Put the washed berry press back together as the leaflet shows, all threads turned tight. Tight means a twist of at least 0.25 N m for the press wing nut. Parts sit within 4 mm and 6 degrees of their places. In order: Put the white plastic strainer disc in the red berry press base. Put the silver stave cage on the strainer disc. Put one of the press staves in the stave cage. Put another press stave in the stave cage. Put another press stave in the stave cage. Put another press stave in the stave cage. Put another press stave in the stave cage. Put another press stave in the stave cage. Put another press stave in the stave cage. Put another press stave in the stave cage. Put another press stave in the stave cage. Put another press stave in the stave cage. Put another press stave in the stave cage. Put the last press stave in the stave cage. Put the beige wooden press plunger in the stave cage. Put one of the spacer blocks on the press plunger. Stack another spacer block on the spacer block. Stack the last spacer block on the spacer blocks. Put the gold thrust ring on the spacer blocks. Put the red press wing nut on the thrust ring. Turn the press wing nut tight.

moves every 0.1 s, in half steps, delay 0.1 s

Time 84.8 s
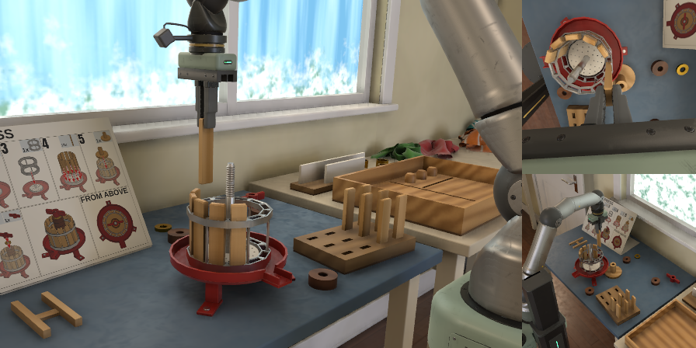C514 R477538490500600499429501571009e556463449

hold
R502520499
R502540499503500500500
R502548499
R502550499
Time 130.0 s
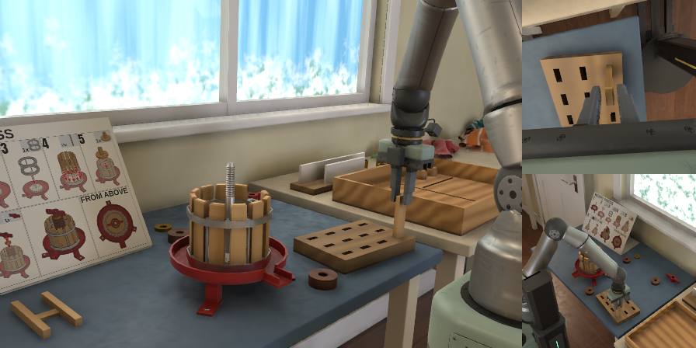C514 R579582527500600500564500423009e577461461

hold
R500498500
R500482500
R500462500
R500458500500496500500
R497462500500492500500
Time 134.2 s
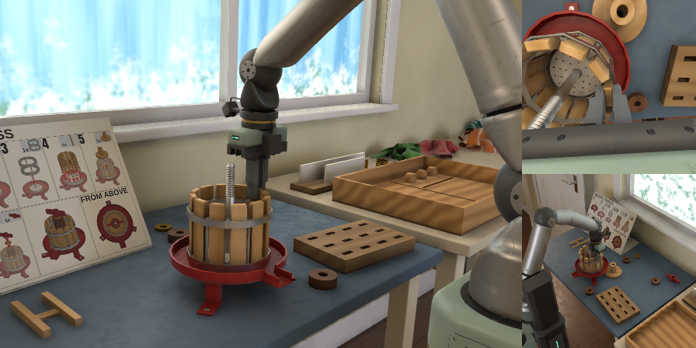C514 R500570489500600500570500571009e560459445

R500500500500500500517
hold
hold
hold
R500492500
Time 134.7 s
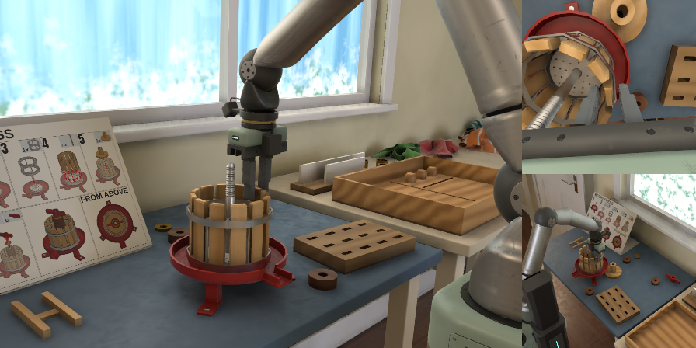C514 R500570489499600500570500571026e560459445

R500478500
R497466503499502498500
R495466509495504497500
R489462524491512492500e492510522
R480452545484522487500
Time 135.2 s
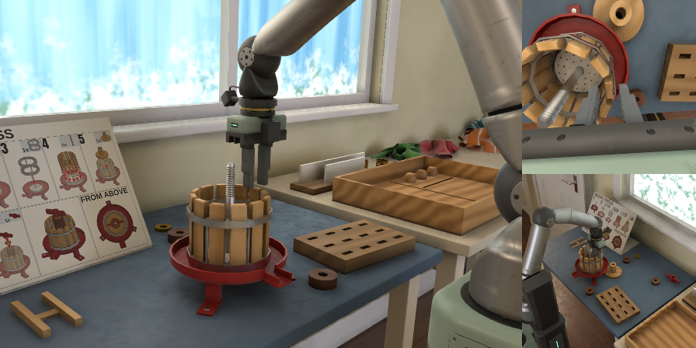C514 R500564490501600498571501570026e561459444

R469464567480528485536
R461500581476530483500
R461542578473530483500
R465576565475530485500
R477594542474530487500
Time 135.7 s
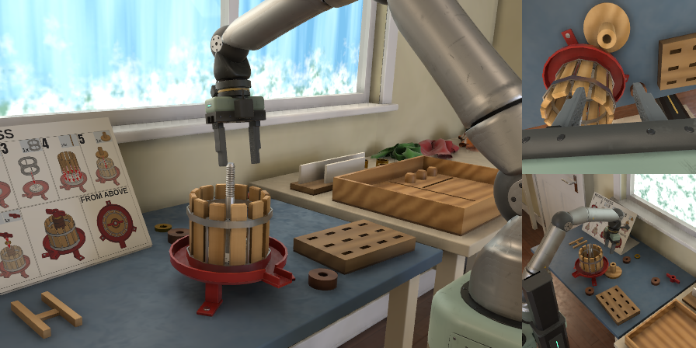C514 R491560508512597477587501550062e547475462

R488602517477528491500
R495590504482524494500
R499564498486516496500
R500536497492510499500
R500514497
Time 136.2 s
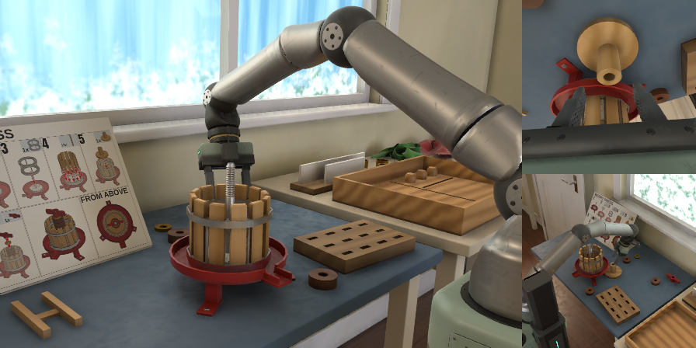C514 R488584513513589456596500528062e537498478

hold
hold
R500500500
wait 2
R502518496499500498500
R504536492
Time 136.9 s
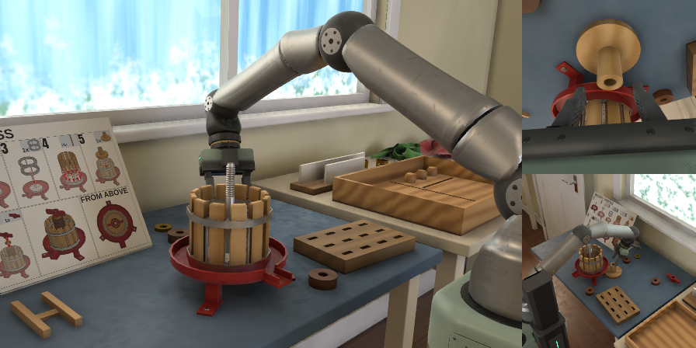C514 R488586513512588455596501527062e537498478

R504540492
R504530492
R502518496500498500500
R500506500500498500460
R500500500502500499460
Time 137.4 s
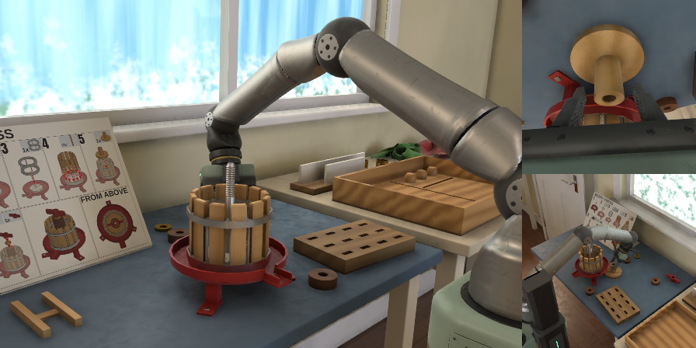C514 R489594511513588454596500527062e536501479

R500498500502500499460
R500498500500500500464
R500498503
R500486516
R499472534
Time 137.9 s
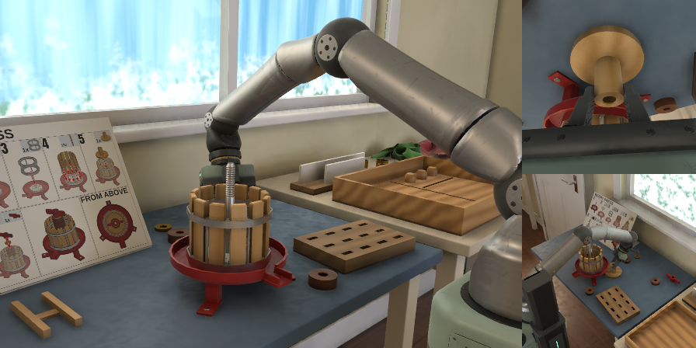C514 R488594511513588455596500527037e536501479

R501460551
R501452558
R500456541
R500458518
R498436504
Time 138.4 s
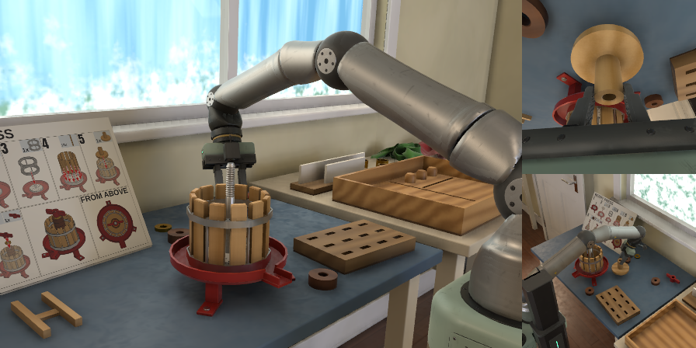C514 R488583523513588454596500527037e537506483

R499406498
R500390487
R499384477
R500386462e520442474
R499390449
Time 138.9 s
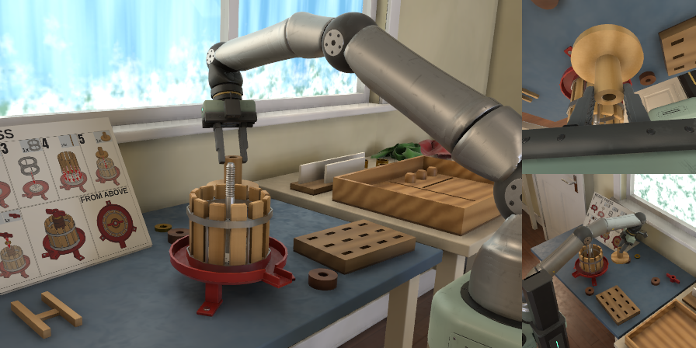C514 R488558521513588455596500527037e539497479

R501398435
R499408420
R499422408
R500442399
R501478393
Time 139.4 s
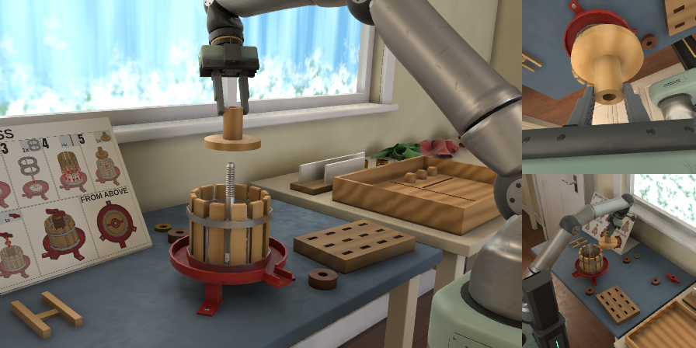C514 R488531501513588455596500527037e546477465

R500510396
R501526422
R500528453
R501518479
hold
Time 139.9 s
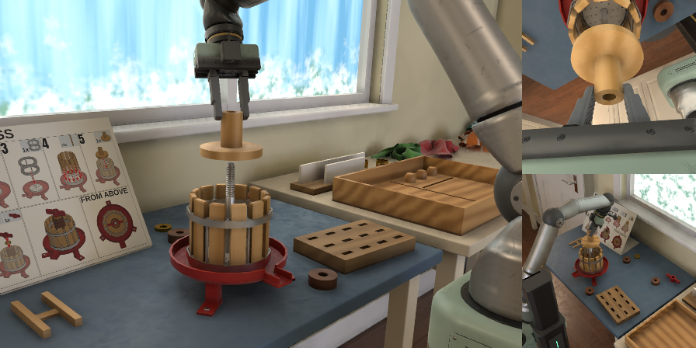C514 R489533478513588455596500527037e552465451

hold
hold
hold
R500512500501500502500
R500526500
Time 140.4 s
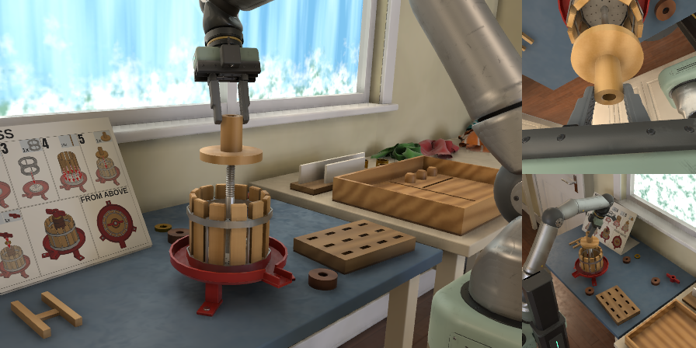C514 R489534477513588455596500527037e552465451

R500540500
R498556501
R498572501
R500586500
R500592500e484520521
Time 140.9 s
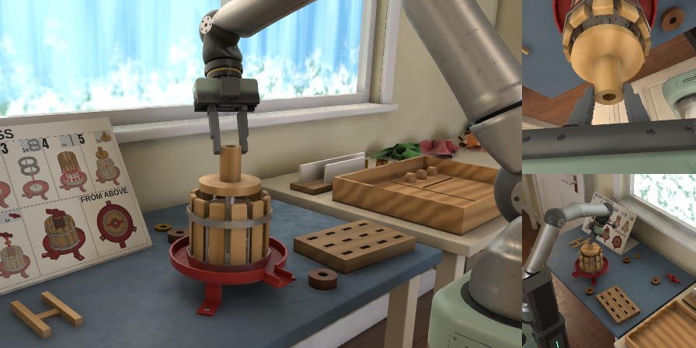C514 R489550477513588455596500527037e550467452

R500590500e483524524
R498588501
R498584501
R498564501
R498540501
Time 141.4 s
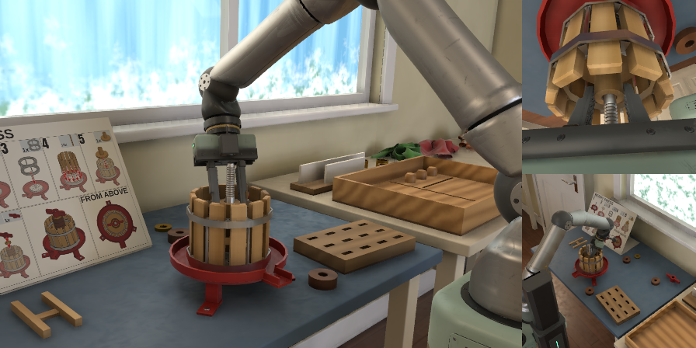C514 R489574477513588455596500527037e544474458

R498518501
hold
hold
R500500500500500500500
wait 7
R500500500500500500512
hold
